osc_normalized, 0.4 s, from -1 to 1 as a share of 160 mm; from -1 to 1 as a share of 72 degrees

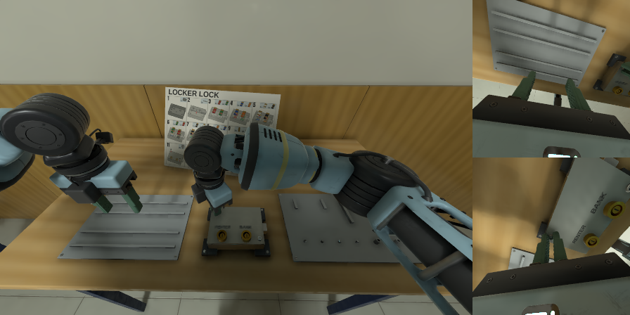R 454 58 49, 0 0 -100, -83 -56 0, 10. L 411 261 126, 0 0 -100, 0 -100 0, 60. Base. Head 0 40. Camera 209 0 441, 77 0 -64, 0 -100 0

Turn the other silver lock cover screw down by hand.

[-0.005, -0.002, 0.013, 0.001, 0.001, 0.002, 0.64, 0.000, 0.000, 0.000, 0.000, 0.000, 0.000, -0.09, 0.000, 0.000, 0.000, 0.000, 0.000]
